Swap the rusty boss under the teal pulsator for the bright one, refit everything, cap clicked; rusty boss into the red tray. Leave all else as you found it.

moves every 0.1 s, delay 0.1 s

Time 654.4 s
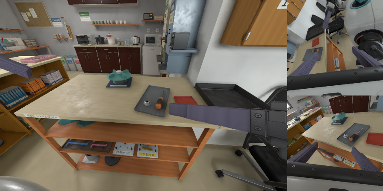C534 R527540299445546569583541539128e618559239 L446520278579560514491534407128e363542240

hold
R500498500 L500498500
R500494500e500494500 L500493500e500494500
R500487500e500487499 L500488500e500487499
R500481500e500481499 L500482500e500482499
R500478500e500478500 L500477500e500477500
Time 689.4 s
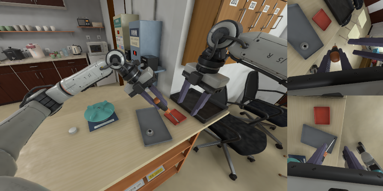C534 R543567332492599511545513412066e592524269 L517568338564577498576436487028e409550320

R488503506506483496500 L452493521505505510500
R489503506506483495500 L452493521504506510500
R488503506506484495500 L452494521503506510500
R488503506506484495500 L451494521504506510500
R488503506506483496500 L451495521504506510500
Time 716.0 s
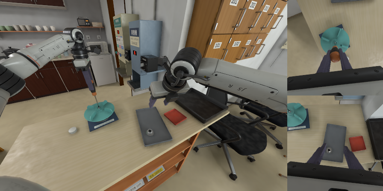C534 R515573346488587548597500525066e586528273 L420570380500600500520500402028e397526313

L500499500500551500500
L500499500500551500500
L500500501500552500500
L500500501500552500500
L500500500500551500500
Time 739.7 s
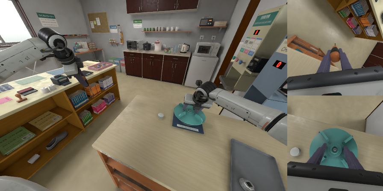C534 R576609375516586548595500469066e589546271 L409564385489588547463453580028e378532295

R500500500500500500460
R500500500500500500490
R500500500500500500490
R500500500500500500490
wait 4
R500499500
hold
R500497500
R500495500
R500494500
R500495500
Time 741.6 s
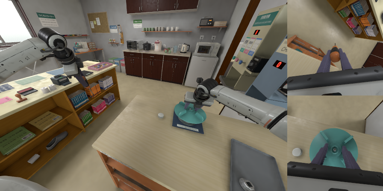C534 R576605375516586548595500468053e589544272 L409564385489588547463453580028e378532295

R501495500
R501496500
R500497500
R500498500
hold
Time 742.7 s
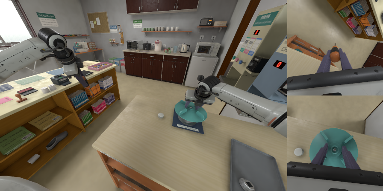C534 R576602374516586548595500469053e591543271 L409564385489588547463453580028e378532295

R483496469499494500500
R479498461499493500500
R478499458499492500500
R478500457499492500500
R477502458499492501500e519497482
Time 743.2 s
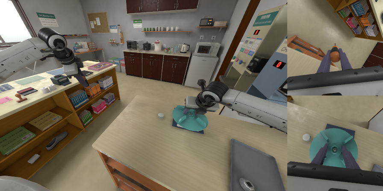C534 R567600357511586550598500480053e603542262 L409564385490588547463453580028e378532295

R478505459499492501500
R480512462499492500500
R482519465499493500500
R484527470500494500500
R486532475500495500500
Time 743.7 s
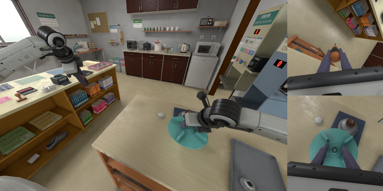C534 R555604335503586551600500495053e611543253 L409562385489588547463453580028e378532296

R489533480499496500500
R492530485499497500500
R496524491
R499517496e500505498
R499510499
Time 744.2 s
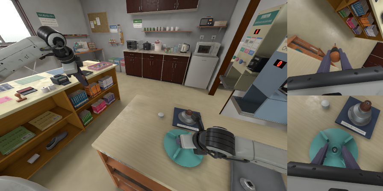C534 R550621325500586551600500501053e612552250 L409563385489588547463453580028e378532296

R499506500500500500513
hold
R501501500
hold
hold
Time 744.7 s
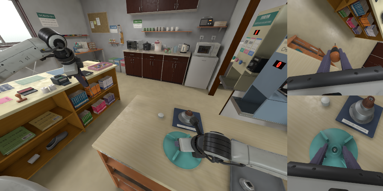C534 R550625325499586551600500501066e612554250 L409564385489588547463453580028e378532295

hold
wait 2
R500496500 L507500499499501499500
R500491500 L515501498499503498500
R501484501 L527501496498505497500
R502478503500501500478 L538502494497507496500
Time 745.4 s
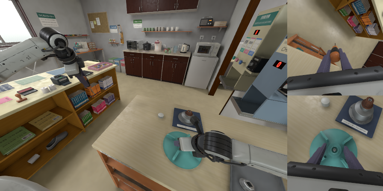C534 R550623325499586551600500501066e612553250 L412564385492589546464454581028e378532296

R505476510501502500500 L547503493496509495500
R509477518501503500500 L551504493495510494500
R514480526501505500500 L552504493495511493500
R517483533501506500500 L552505494496511493500e514496514
R518485536501507500500 L552506494497510493500e514495513
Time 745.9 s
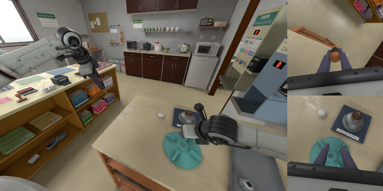C534 R554611333502586552600500496044e612547252 L437566381508592539475464590028e385530303

R520485537501507500500 L552506494497510493500
R521487538502508499500 L552505494497511493500
R521489539502508499500e485493516 L552506494497510493500
R521491540502508500500 L552507494497510493500
R522493541502508500500 L551508495498510493500
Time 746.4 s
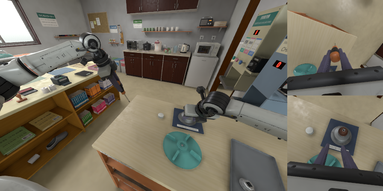C534 R565604354510585552598500482044e605543260 L466569378526592529489473596028e394529311

R521495538502508499500 L551508495498510492500
R518495533502507499500 L550508495498509492500
R513496525502505500500 L550509495499509493500e522503512
R508498515502503500500 L550509495499509493500
R504500507 L550509495499510492500
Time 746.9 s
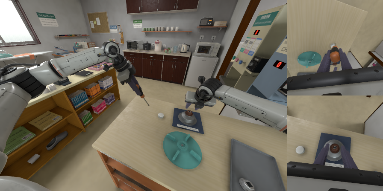C534 R575601372517584552595500469044e594543268 L495574375543588519504477597028e407531319

R501500502 L550510496499509492500
L550511496499509492500
L549510495500509492500
L545509496500507493500
L540509497500506493500
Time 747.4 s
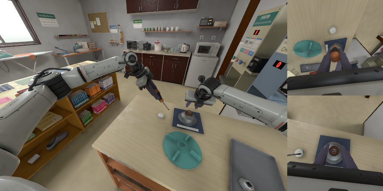C534 R576601374518583553595500468044e593543269 L523580372558581508518478596028e422537325

L529506498500505495500
L517503499500503497500
L508501499
hold
hold
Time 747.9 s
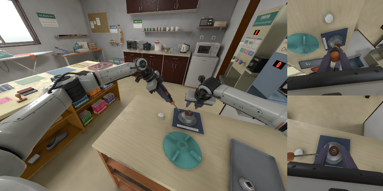C534 R576601374518583553595500468044e593543269 L537583371564577503524477594028e432541327

hold
R500505500 L501502500
R500510501 L504505500
R500517501 L507509501
R500521500 L509510501
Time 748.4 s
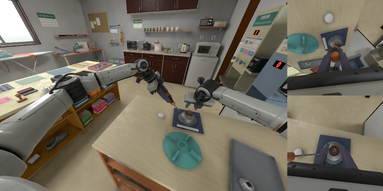C534 R576604375518583553595500468044e593544269 L538585371564577503524477594028e433542327

R500520500 L509511501
R500517500 L509510501
R500512500 L507508501
R500507500 L505506500
R500503500 L503503500
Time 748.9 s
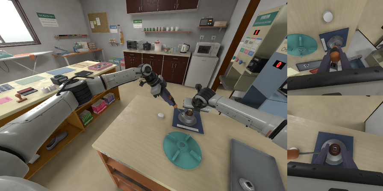C534 R576613374518583553595500468044e592549269 L542590372564577503524477594028e437544327

hold
hold
R500500500500501500460
R500500500500501500460
R500500500500500500460
hold
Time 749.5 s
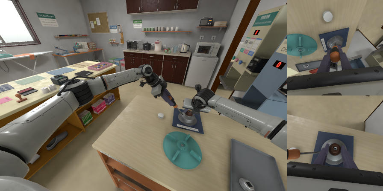C534 R576613374518583553595500467044e592549269 L543591372564577503524477594028e438544327

R500500500500500500462
hold
L500500500500500499500
hold
hold
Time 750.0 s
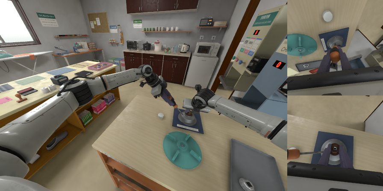C534 R576613374518583553595500467029e592549269 L543591372565576503524477594028e438545327

L500500500
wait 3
R500499500 L501502500
L503505500
R500498500 L504507500
L505508500
R499496501
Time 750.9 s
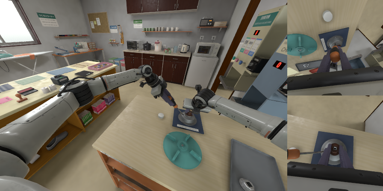C534 R577613375518583553595500467029e592549270 L543591372565576502524477594028e438545327

R499494501
R499492500
R499489500
R500487501
R500487501
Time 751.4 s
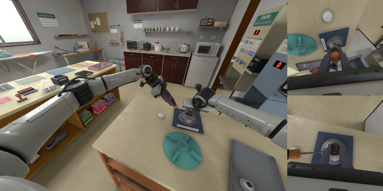C534 R576612374518583552594500467029e592549269 L543591372565576502524477594028e438545327

R500487501
R500487501
R500487501
R500484500
R500484500
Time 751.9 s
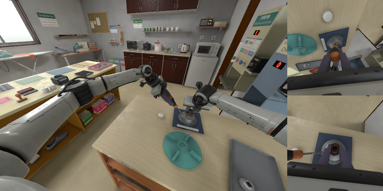C534 R576609374518583552595500467029e592547270 L543591372565576502524477594028e439545327

R500487500
R501498500
R502499501
hold
hold
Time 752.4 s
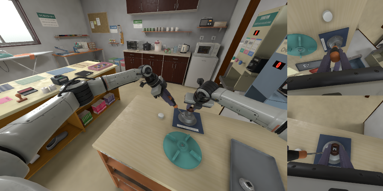C534 R576604374518583553595500467029e593545270 L543591372565576502524477594028e439545327

hold
R505501497 L503505500
R510501490500502500500 L499501499
R518500480500504500500 L493494499
R524499470499506500500 L486485499500500501500
R529499463499507500500 L479478500500499501500
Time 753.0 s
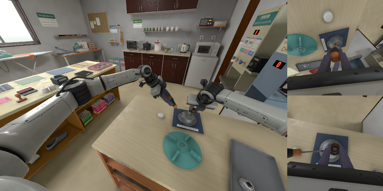C534 R580604369520583553594500465029e598545265 L541590372565576503524476594028e436544327

R532500459500508500500 L473479501500498501500
R534501458500508500500e531497466 L465483503501496503500
R534502458499508500500e527496467 L457487504502493505500e467485495
R533503457499508500500e523498467 L450490505502491506500
R533504457499508500500e521500465 L446492506502490507500
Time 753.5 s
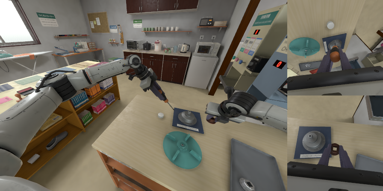C534 R598603347527583549587500451029e615543248 L524580373560579509518476595028e422538325

R534505458499508500500e519502463 L445494507502489507500
R534505458499509501500e517499462 L445493507502489507500
R534505458500509500500e514500462 L445492507502489508500
R534504458500508500500e512501459 L444492507502489508500
R534504458499508500500e509499461 L444493506502489508500
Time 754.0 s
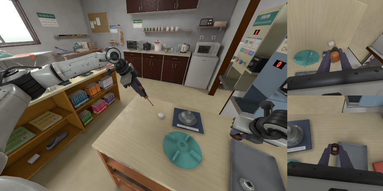C534 R616606324534583544579500438029e626543226 L494576377546586524501473596028e403533318

R533505457499508500500e507496460 L445493506502489508500
R533505457499508500500 L445492507503489507500
R534504458500508500500 L444492506503489507500
R533505458500508500500 L444492506502489508500
R533505458500508500500 L444491506502489508500
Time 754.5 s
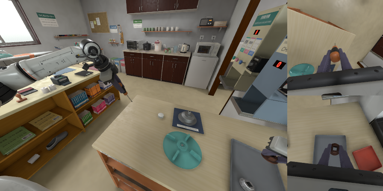C534 R635608300540583538568500427029e629542203 L463572380527589536485467593028e390531308

R534504458499509500500 L444491506503489507500
R533504458499508500500 L444492505503489507500
R531504461500507500500 L444492506502489508500
R528504464500507499500 L445492506502489508500
R521503474500506499500 L448492505502490507500
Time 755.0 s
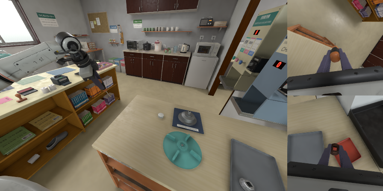C534 R653611277545583532557500418029e626541182 L431567383506590544471460587028e382532300

R512502484 L453493504502491506500
R506501492499502500500 L465495503502493505500
L479496502501496504500
R500500501500500500500 L490498501501498502500
hold
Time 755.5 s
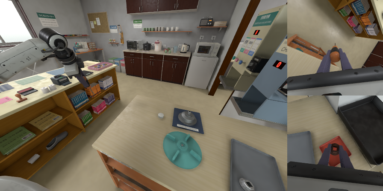C534 R660612269548583528551500414029e624540176 L409564385490588546463454581028e378533296

hold
hold
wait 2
R501501499
R502504498
R504510497500501500500
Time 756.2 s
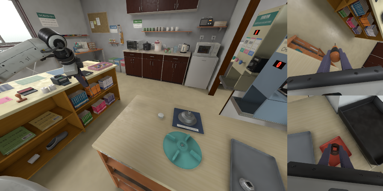C534 R660612269548583529552500414029e624540176 L409564385490588547463453580028e378533296

R504516497
R503521498500501500500
R502524499
R501521499
R500516500
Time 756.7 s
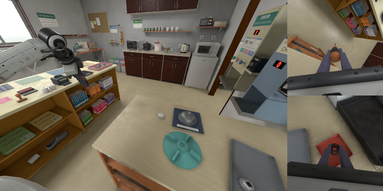C534 R661622268548583528550500414029e625541178 L409564385490588547463453580028e378533296

R499511500
R501509500500500500519
R501505500
hold
hold
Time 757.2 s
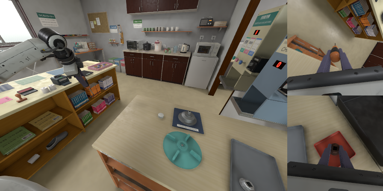C534 R662627268548583528550500414035e626542180 L409564385490588547463453580028e378533296

hold
hold
R500497500
R499492500
R497483501500498500500 L500499500
R492477502500495500497
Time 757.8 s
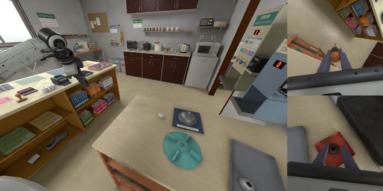C534 R661625268548583528551500414048e625541179 L409564385489588547463453580028e378533296

R484476505500492500500
R477479508499488500500
R472485510499485501500
R470492510500484501500
R470497511500484500500
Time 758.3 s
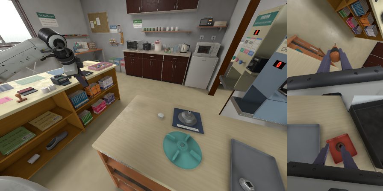C534 R650614272541584537568499426045e624539174 L409564385490588547463453580028e378533296

R470499511500483500500
R472500512500483501500
R473501513499484501500
R473501514499484501500
R472500513500483501500
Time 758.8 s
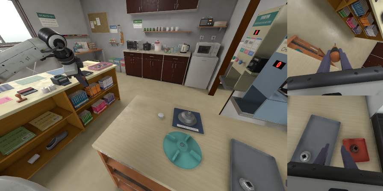C534 R634614278527584547587499451045e623539174 L409564385490588547463453580028e378533296

R470500511500483500500
R468500509500483500500
R465500508500483501500
R464501506499484501500
R465502504499485501500
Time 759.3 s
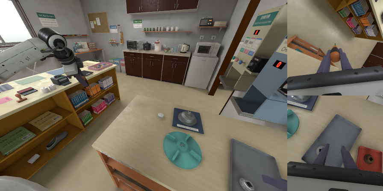C534 R616614284510584553598500482045e624540176 L409564385490588547463453580028e378533296

R469502503500487500500
R477502503500490500500
R486501502500494501500
R493501500500497501500
hold
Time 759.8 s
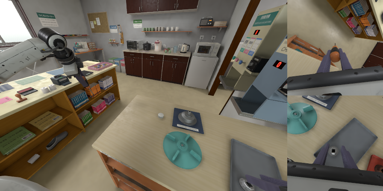C534 R603615285500585553600500500045e625541179 L409564385490588547463453580028e378533296

hold
R501500500
hold
R500504500
R500509500
R500514501
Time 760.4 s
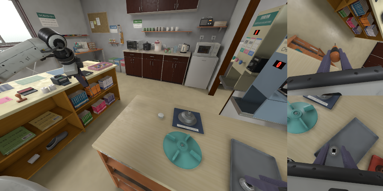C534 R603616285499585553600500501045e625541179 L409564385490588547463453580028e378533296

R500517501
R500518500
R499515500
R500510500
R500507500
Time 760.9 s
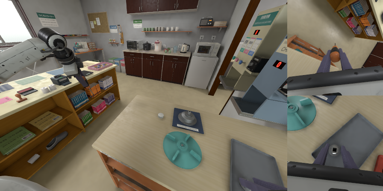C534 R603624285499585553600500501045e626543182 L409564385490588547463453580028e378533296

hold
hold
hold
R500500500500501500460
R500500500500501500460
R500500500500500500460
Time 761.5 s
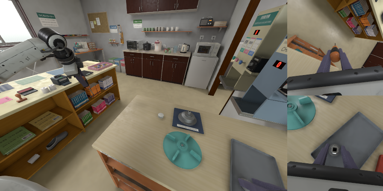C534 R603626285500585553600500500045e626543183 L409564385490588547463453580028e378533296

R500500500500499500470
hold
hold
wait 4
R500496499
R500490500
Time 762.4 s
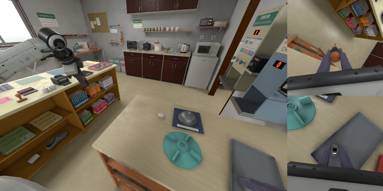C534 R603626285499585553600500501029e626543183 L409564385490588547463453580028e378533296

R500483505500501500500
R499478513
R497476523500502499500
R496477533500503499500
R491481539500504500500
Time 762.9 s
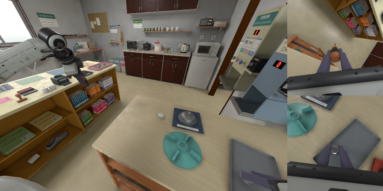C534 R602616291501585553600500499029e627543186 L409564385489588547463453580028e378533296

R486485542501505500500
R483487545501505500500e500507554
R482489546501505500500e496504556
R483491547501506500500
R484492548500506500500
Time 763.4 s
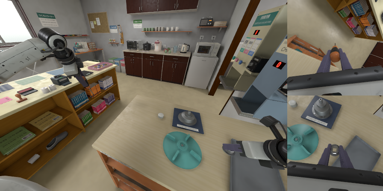C534 R595608315505585553599500490029e628548214 L409564385489588547463453580028e378533296

R485491549500505500500
R485491549501505500500
R486491549501505500500
R486492549501505500500
R485494549501505499500e470496543
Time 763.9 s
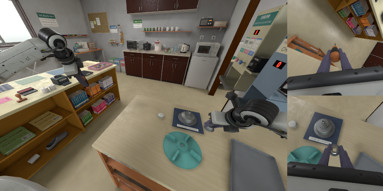C534 R586604342511585551598500479029e618549243 L409564385489588547463453580028e378533296

R486495549501505499500e466494542
R487498548501505500500
R488501545501505500500
R490504535
R493506525502502499500
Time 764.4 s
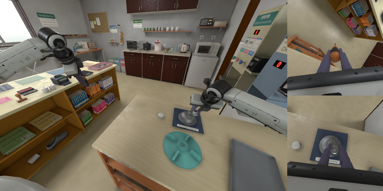C534 R579602368516585550595500470029e598547266 L409564385489588547463453580028e378533296

R498507513
R500507505
R501504501500500500500
hold
R500500500
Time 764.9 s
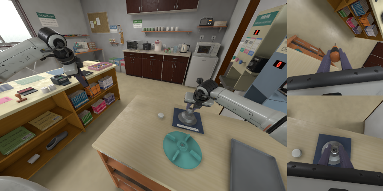C534 R576605375517585550595500468029e590548271 L409564385490588547463453580028e378533296

hold
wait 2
R500501499
R500503499
R501504500
R500504500
